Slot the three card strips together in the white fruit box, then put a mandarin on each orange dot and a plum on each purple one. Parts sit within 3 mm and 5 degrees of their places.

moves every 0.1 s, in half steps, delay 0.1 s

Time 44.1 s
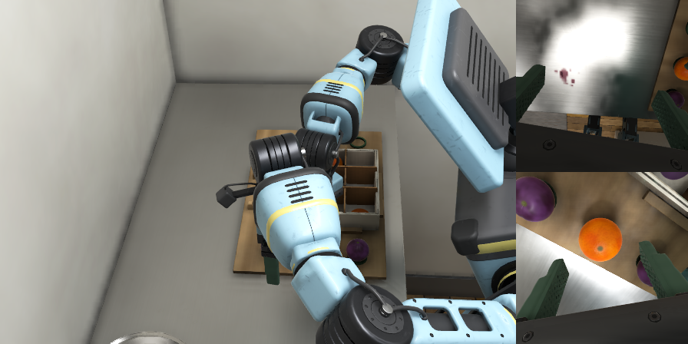C542 R512767507500600501578499563070e549705573 L496728457500600500525500597110e520686385

R497542500500500500487
R498538501
R498526501
R500512500
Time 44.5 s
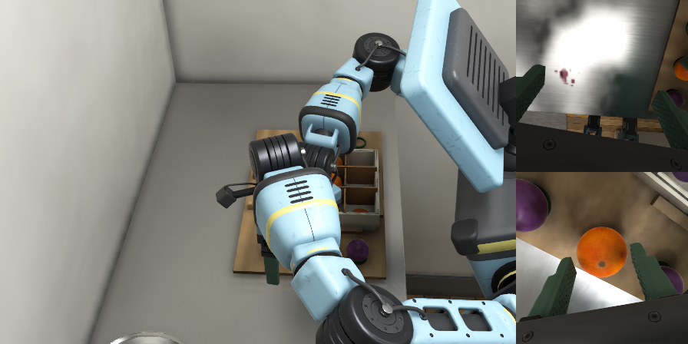C542 R511775507500600501578499563057e548710573 L496728457500600500525500597110e520686385

hold
hold
hold
R500500500500500500496
hold
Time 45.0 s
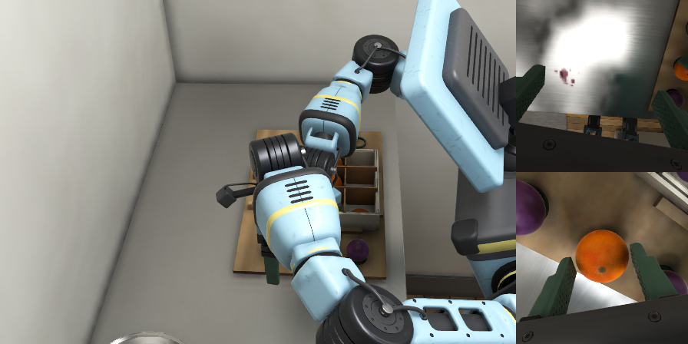C542 R511776507500600501578499563057e548710573 L496728457500600500525500597110e520686385

R500500500500500500496
hold
hold
R500500500500500500496
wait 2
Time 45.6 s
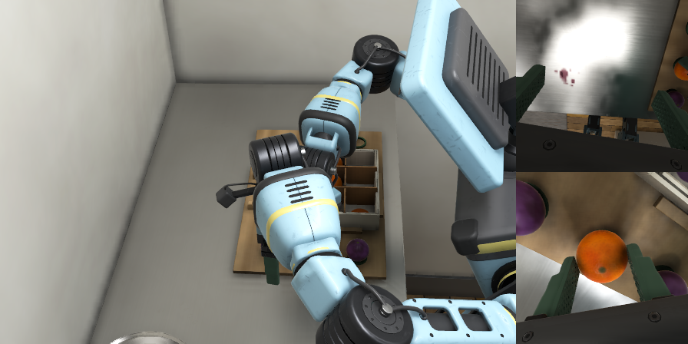C542 R511776507500600501578499563049e548710573 L496728457500600500525500597110e520686385

R500494500500500500496
R500488500
R500474500e503480497
R500458500
R508440507
